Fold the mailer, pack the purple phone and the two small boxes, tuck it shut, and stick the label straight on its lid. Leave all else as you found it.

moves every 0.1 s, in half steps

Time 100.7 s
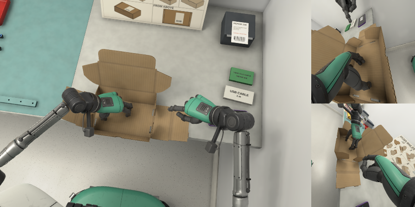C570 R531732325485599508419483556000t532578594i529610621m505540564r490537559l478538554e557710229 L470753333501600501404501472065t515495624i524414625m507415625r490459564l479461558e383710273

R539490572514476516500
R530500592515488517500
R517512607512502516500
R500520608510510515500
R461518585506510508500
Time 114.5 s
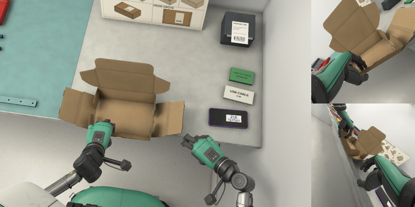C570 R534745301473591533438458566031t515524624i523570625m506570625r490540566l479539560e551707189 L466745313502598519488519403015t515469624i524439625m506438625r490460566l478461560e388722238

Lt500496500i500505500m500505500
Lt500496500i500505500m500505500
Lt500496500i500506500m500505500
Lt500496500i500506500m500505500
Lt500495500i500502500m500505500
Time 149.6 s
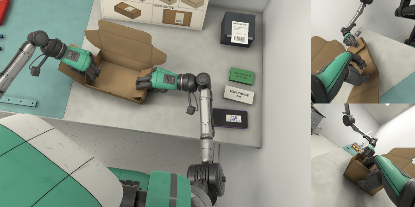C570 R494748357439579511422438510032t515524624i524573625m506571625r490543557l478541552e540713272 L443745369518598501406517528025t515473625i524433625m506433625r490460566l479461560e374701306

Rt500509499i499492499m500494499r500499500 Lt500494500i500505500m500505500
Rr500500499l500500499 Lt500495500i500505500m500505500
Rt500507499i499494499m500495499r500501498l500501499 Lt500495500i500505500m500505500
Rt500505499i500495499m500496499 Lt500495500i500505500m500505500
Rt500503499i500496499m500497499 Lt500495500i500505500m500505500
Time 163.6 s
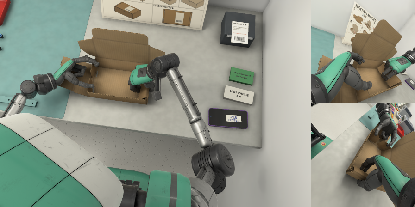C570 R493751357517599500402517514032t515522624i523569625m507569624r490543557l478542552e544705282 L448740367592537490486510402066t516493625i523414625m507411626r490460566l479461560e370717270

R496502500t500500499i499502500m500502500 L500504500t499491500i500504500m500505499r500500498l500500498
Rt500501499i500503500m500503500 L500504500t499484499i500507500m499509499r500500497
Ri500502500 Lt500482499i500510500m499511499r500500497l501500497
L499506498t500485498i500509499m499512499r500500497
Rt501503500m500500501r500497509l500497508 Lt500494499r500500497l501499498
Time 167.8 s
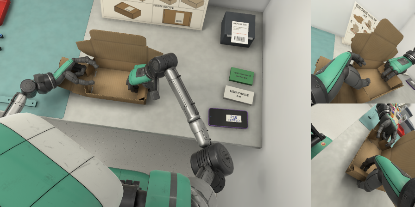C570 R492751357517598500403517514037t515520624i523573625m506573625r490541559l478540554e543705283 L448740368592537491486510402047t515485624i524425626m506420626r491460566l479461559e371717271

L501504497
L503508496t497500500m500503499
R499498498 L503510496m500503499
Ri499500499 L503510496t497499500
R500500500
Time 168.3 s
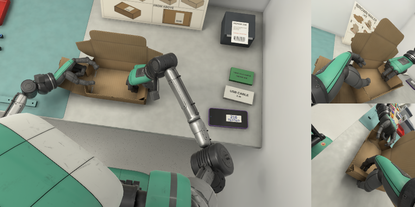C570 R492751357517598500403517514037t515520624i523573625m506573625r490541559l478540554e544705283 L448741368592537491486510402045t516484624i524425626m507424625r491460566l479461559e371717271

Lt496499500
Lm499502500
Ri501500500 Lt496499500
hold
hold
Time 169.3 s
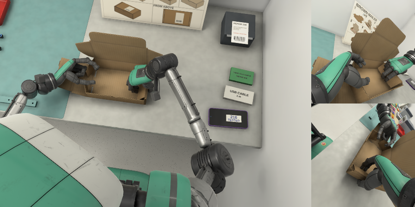C570 R492751357517599500402517513035t515524625i523573625m506574626r490540566l479539560e544705282 L449741368592537491486510402041t515481624i524425626m507425625r491460566l479461559e371717271

R507500501
R507500501t501512497i500492499m500492498r500500499l500500499
R506500499t503523492i499484497m499484495r500500497l501500497
R506498499t504533485i498480495m499480492 Lm499500500
R507498501i498487496m500488495r500500497l501500497
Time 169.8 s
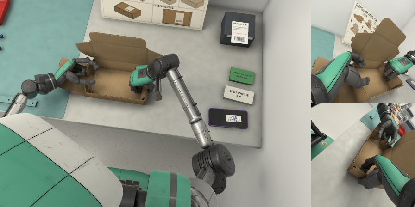C570 R494751357518598500402518513015t515532623i523562623m505561622r490542565l479539558e544705282 L449741368592537491486510402041t515481624i524425626m506425625r491460566l479461559e371717271

R508496503t504534484i499491497m500492498r500500497 Lt497502500m498499500
R508496503m500494499r500500497l500500498
R505496502i500493498r500500497l500500498
Rr500500497l500500498 Lr499500500
Rm500493497r500500497l500501498
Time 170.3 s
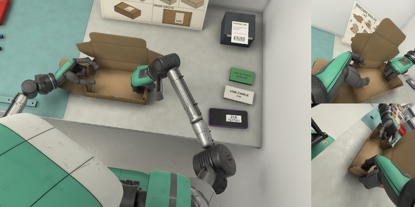C570 R495751357519598500403519512010t515535623i523560623m506560622r490546565l479539554e545705282 L449741368592537490486510402041t514481624i524425626m506425625r490460566l479461559e371717271

Rt503530485i499492497l500501498
Rr500499496l500501498 Lm499500500
Rr500499496
Rl500501499 Lt498502501r500499500
Rr500499497
R501502502502504499500l500501499
R501508502501504493500m499493498
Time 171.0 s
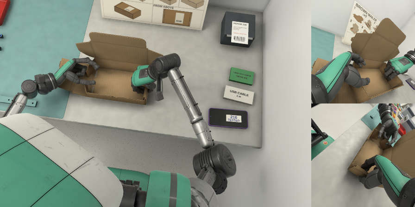C570 R495751357519598500403519512009t515536622i523560623m506560622r489548563l479541551e545705282 L449741368592537490486510402043t514483625i524425626m506425625r490459566l479461559e371717271

R498512501498502487500 Lt499501499
R496514502498502481500t503528486
R495518503497502479500m500494498 Lm500499500r501500500
R494522501497502479500t502527487i499494498
R494526501495500480500r500499499 Lt499501500
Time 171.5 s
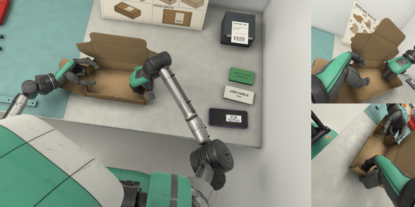C570 R496752357532595498406532514005t515538621i523558622m506559622r489547561l478541551e543703285 L449741368592538490486510402043t514482624i524425626m506424625r490459566l479461559e371717271

R494528501495500480500t504527487i499494498m500493497r500499499 Lm499501500
R496528500497500484500 Lt499501500
Rr500499499
hold
R497522499497500495500 Lr499501500
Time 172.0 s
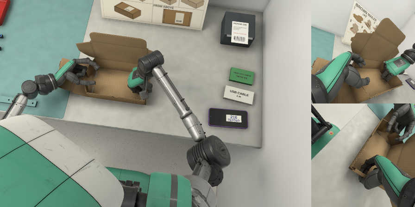C570 R495753357541591498410541513006t515536622i522557621m506558621r489545560l478541551e541703288 L449741367592537490486510402042t515482624i524425626m506424625r491459566l479461559e371717271

Rr500499498
Lm499502500
hold
L497504504t500498500i500503500m500503500
R497518499r500499498 L495488503500500500500t500494499m500503499
R497516499 L490470502503502501500t502479496i499510498m499510497r500499498l500500498
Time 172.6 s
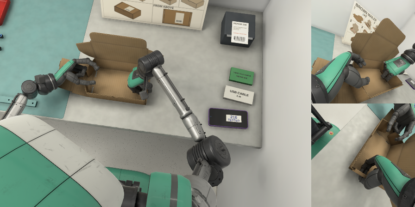C570 R495753357541591497410541513006t515536622i522557621m506558621r489544558l478541551e541703288 L449740367592538490486510402038t515479624i524427626m507426625r490460566l479461559e371717271

R497512499 L481462502512508506500t503468490i498516496m499516495r500500497
R497510499 L472470502522514509500t503471490i499516496m500515496r500500497l501500497
L468480502528516513500t499515504i501494502m501495503r500500502l500500502
R497510499 L465486501531516514500r500500502l500500502
L471490498528516513500m500490503r500500502
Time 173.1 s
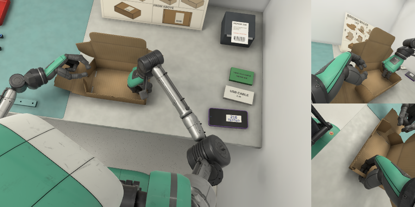C570 R495753357541591497410541513006t515537622i522557622m506559621r489544557l478542551e541703288 L442734367587547489474526407020t516468623i523433625m507433625r490460565l478461559e367715271

L482496500
hold
hold
R501500502500500500500 L501500502500500500500
hold
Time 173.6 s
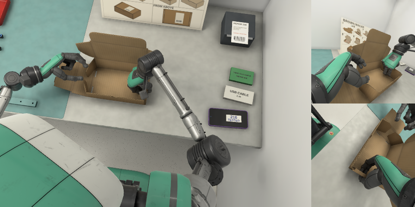C570 R495753357541591497410541513006t516537622i522557622m506559621r489544557l478542551e541703287 L440733367585551489469532410032t515476624i523430625m506429625r490460566l478461559e366714272

hold
Rt503526487i499492497m499491496
hold
R499504498 L497500499
R497506499499500494500 L488496499509506505500
R496508497498500492500 L479492499520510508500
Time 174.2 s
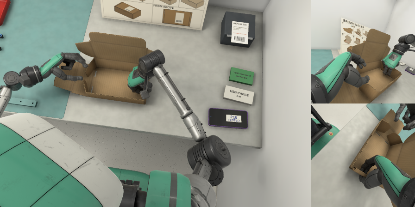C570 R495753357540592497409540513006t515538622i522558622m505560621r489544557l478542551e541703287 L439733367585551489469532411032t515476624i523430625m506429625r490460566l478461559e366714272

R496510497498500490500 L474490501525514510500
R498514496498500490500 L471490500526514512500
R498514496 L470488501527516514500
L469488499528518513500
R498512496497500493500 L469488499529518515500
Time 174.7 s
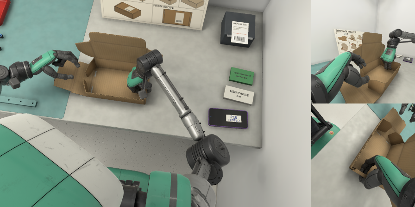C570 R495753357543590497410542513007t515537622i522558621m505560621r489544557l478542551e540703288 L433731367578562491455547424032t515476624i523430625m506429625r490460566l478461559e364713274

L468492498531516514500
L463498497531516514500
L457508498530518512500
L455514499529518515500
L453518500529518515500
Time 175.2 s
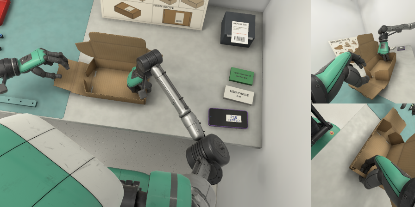C570 R495753357543590497410543513007t515537622i522558621m505560621r489544557l478542551e540703288 L423731367569572499439558447032t515476624i523430625m506429625r490460566l478461559e361711275

L455518499531518514500
L453520500531518514500
L453520500531518514500
L453526498528516513500
L453546500523512511500
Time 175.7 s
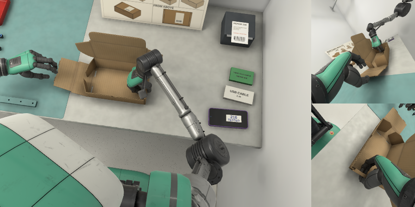C570 R495753357543590497410543513007t515537622i522558621m505560621r489544557l478542551e540703288 L410737367560579511424560476032t515476624i523430625m506429625r490460566l478461559e360709276

L459562502515510508500
L475548503509506505500
L490520502
L498504501
hold
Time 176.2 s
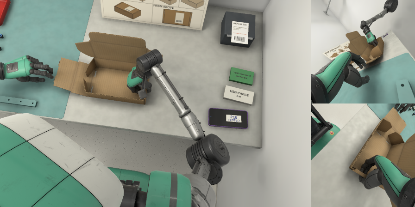C570 R495753357543590497410543513007t515537622i522558621m505560621r489544557l478542551e540703288 L404745367557581515421559484032t515476624i523430625m506429625r490460566l478461559e361709278

hold
hold
hold
L499502503
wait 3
L513468498502502510500
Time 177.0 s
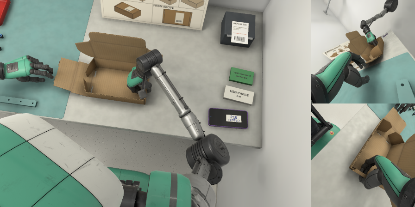C570 R495753357543590497410543513007t515537622i522558621m505560621r489544557l478542551e540703288 L404746367557581514421559484032t515476624i523430625m506429625r490460566l478461559e361709278

L529440495506504522500e469480486
L545448492509506529500e467478487
L555480490510506531500
L558502488510506531500
L559508490511508532500
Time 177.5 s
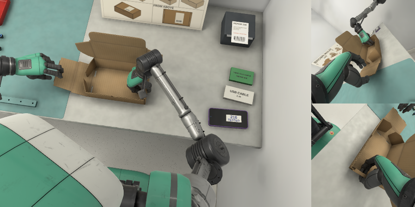C570 R495753357543590497411543513007t515537622i522558622m505560621r489544557l478542551e540703288 L416738364536591519408538492032t515476624i523430625m506429625r490460566l478461559e355706276

L558516488511508532500
L558522488511506532500
L561526484510506531500
L564530485508506527500t503484499
L561522489505506515500t506474499
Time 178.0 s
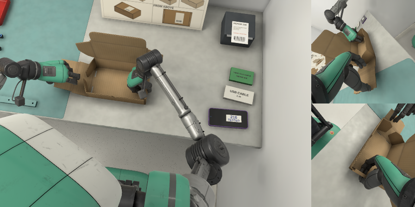C570 R495753357543590496411543513007t515536622i522557621m505559621r489544557l478542551e540703288 L427743362509596527400510499060t508504623i523430625m506429625r490460566l478461559e355705280

Rt504528487i499494499m500493498 L557514490502504504500t509464499
L557506493t510455497
L554506497t512447496
L526504517t513440493
L497506541t513435491
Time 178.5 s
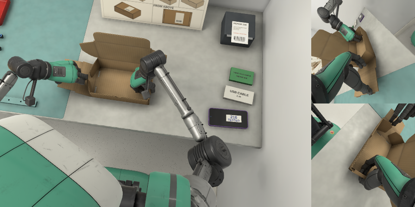C570 R498753357543590496411543514007t515534622i522555621m505557621r489544557l478542551e542703287 L431744364506596529400506500063t512508623i523430625m506429625r490460566l478461559e359706284

R502502504500500500500t505531486 L504502498500500500500
hold
hold
hold
hold
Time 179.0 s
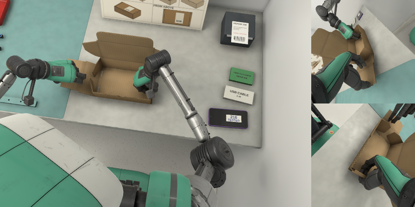C570 R500753357541591497410541515007t515534622i522555621m505557621r489544557l478542551e543703286 L430744363502595530400503499049t511494625i523430625m506429625r490460566l478461559e358705284

L507504497t511453489
L495502498
R481504498 L484496499
R481506498 L487484500
L505458497
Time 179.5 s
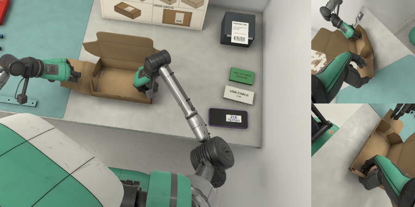C570 R500753357541591497410541515007t515534622i522555621m505557620r489544557l478542551e543703286 L425741364504595530400504500032t514476624i523430625m506429625r490460566l478461559e355703283

L532436494498502492500
L568450490501504488500t508472490
L594484489503504488500t507481493
Rt504528487i500493497m500492497 L593506491506504488500t497515506
Rt504527488 L582516492505504491500t494525509e546532503
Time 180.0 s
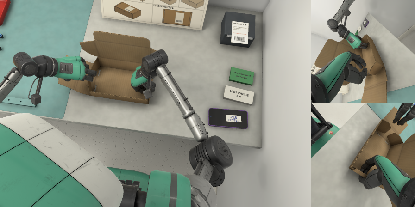C570 R498753357541591497410541514006t515537622i522557622m506559621r489544557l478542551e542703287 L443734361512594532401511503014t520459620i523430625m506429625r490460566l478461559e361706287

R499508498 L552528493504502494500t494523507
L527538496
L510544498499500498500t498505501
L506544499
L504536498t503503501
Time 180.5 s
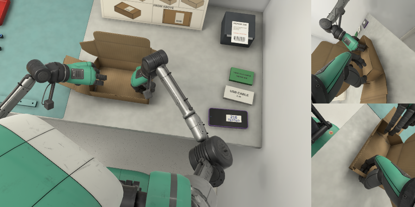C570 R498753357541591497410541514006t515537622i523557622m506559621r489544557l478542551e542703287 L450741361514593534401514504027t507472622i523430625m506429625r490460566l478461559e366710286

Lt508506502
Lt512507503
Lt514507503
hold
Lt500499500
Lt497498499
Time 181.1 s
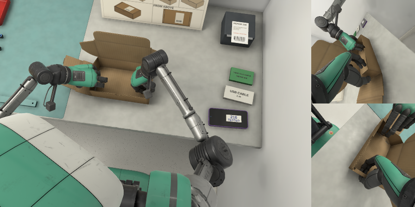C570 R498753357541591497410541514006t515537622i523557622m506559621r489544557l478542551e542703287 L450744360514594533401513503034t518479625i523430625m506429625r490460566l478461559e367711285

L498498501
hold
hold
hold
L508498503502502504500
L513498505503502505500
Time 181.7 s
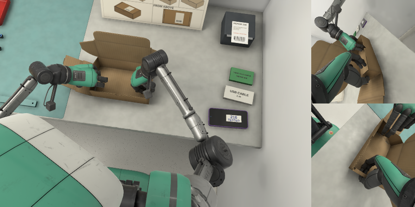C570 R498753357541591497410541514006t515537622i523557622m506559621r489544557l478542551e542703287 L451743361513593533401512504032t516477624i523430625m506429625r490460566l478461559e367711285

L498500510503502505500
L475502518
L467502529
L474502539
L486502544
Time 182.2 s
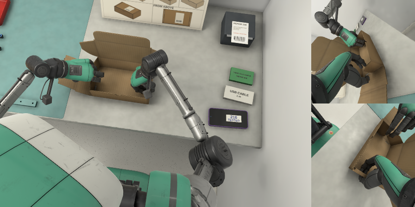C570 R498753357541591497410541514006t515537622i523557622m506559621r489544557l478542551e542703287 L446744367511593534401510505033t516477624i523430625m506429625r490460566l478461559e366709288

L494502547
L502502546
L509502542
L517502527
L520502510
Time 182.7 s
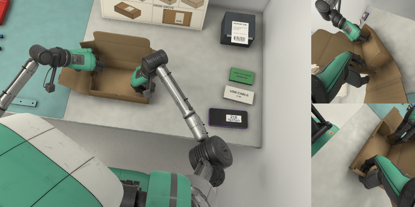C570 R498753357541591497410541514006t515537622i523557622m506559621r489544557l478542551e542703287 L448744376511593534401510505033t516477624i523430625m506429625r490460566l478461559e372708295

L523502498
L524502495
L524502495
L522502496
L514502498
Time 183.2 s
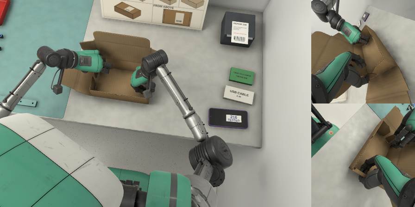C570 R498753357541591497410541514006t515537622i523557622m506559621r489544557l478542551e542703287 L454744375511593534401510505033t516477624i523430625m506429625r490460566l478461559e375709296

L506500499
L501500502
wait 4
L500502500
Rm500491496
hold
hold
L496502502500502500500t499495500i500505500m500505500
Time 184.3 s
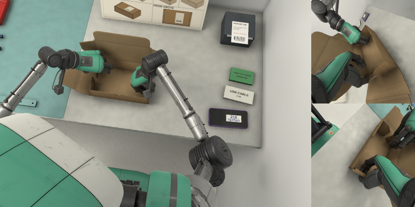C570 R498753357541591497410541514006t516537622i523557622m506559621r489544557l478542551e542703287 L454745375511593534401510505033t516477624i523430625m506429625r490460566l478461559e375710296

L494502501
L492502502500504500500i500506500m500505500
L492502502t500496500i500506500m500505500
L492502502500504500500t500496500i500506500m500505500
L492502502t500496500i500506500m500505500
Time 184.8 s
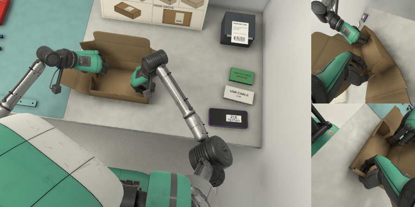C570 R498753357541591497410541514006t516537622i523557622m506559621r489544557l478542551e542703287 L452745375512593534401510508017t515471624i524439626m506438625r490460566l478461559e374709296

L492502502500504500500t500496500i500506500m500505500
L492500502t500496500i500506500m500505500
L494500501499504498500t500495500i500506500m500505500
L494502501t500495500i500505500m500505500
L492502502500504500500t500495500m500505500
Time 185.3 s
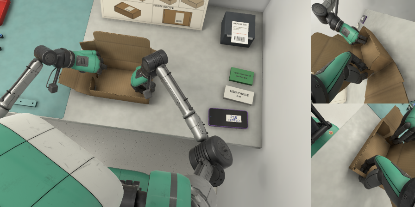C570 R498753357541591497410541514006t516537622i523557622m506559621r489544557l478542551e542703287 L451745375514593533401511510003t515464625i524448626m506446625r490460566l478461559e374709296

L492502502t500495500i500502499m500504500
Lt501487496i498509497m500505497r500500499
Lt503474488i496515494m499511493r500500497l501499498
Lt505464480i494520490m498517489
Lt505465481i493518491m498516490r500500497l501500497
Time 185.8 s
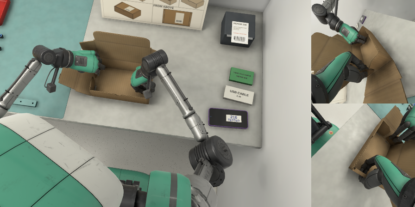C570 R498753357541591497410541514006t516537622i523557622m506559621r489544557l478542551e542703287 L450746375514593533401510512000t515462624i525451625m507448625r490460564l479460558e373708296

Lt506463481i493519491m498517490r500500497l500500498
Lt506464481m498518490l500500498
L500502500i493520490r500500497l500500498
L499504498
L498508496t507463480r500499497l500499498
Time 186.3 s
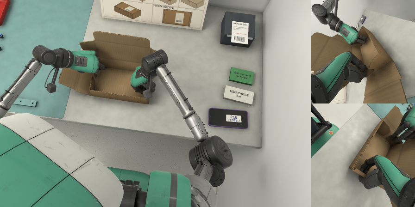C570 R498753357541591497410541514006t516537622i523557622m506559621r489544557l478542551e542703287 L450746375514593533401511512000t514461624i523451625m506449625r490460559l479460554e373709296

L500510496
L499512494
Lr500499499l500499498
hold
hold
